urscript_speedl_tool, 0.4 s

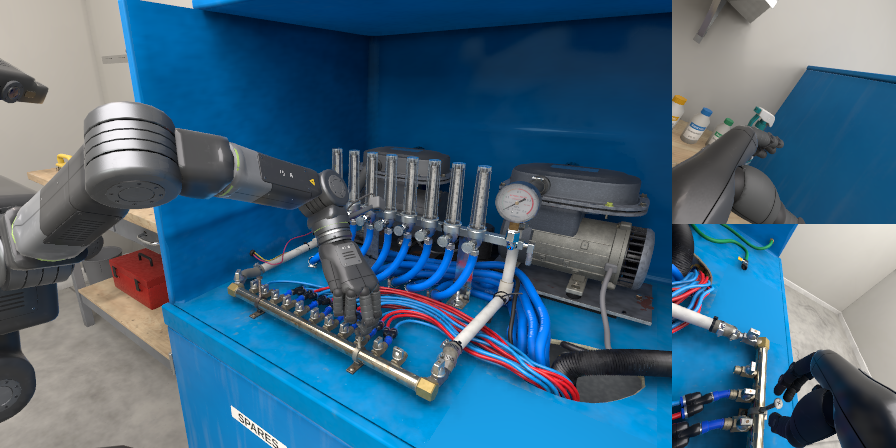R 36 376 553, 0 100 0, 45 0 -89, 19, tips 15 29 125, 23 64 125, 6 64 125, -10 40 66, -21 39 59. L -424 174 1138, 84 15 -53, -55 27 -79, 96, tips 15 12 123, 21 -106 124, 4 -106 125, -13 -107 122, -28 -104 102. Camera 1315, 0 34 94, 100 0 0

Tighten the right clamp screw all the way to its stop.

speedl(in_tool([0.001, -0.001, 0.000, 0.00, 0.00, 0.00]), a=5) # right
rq_move(237) # right
set_thumb([0.001, 0.018, 0.002]) # right
set_index([0.000, -0.018, 0.002]) # right
set_middle([0.000, -0.018, 0.002]) # right
set_ring([0.000, 0.000, 0.000]) # right
set_little([0.000, 0.000, 0.000]) # right
speedl(in_tool([-0.001, -0.001, 0.000, 0.00, 0.00, 0.00]), a=5) # left
rq_move(0) # left
set_thumb([0.000, 0.000, 0.000]) # left
set_index([0.000, 0.000, 0.000]) # left
set_middle([0.000, 0.000, 0.000]) # left
set_ring([0.000, 0.000, 0.000]) # left
set_little([0.000, 0.000, 0.000]) # left
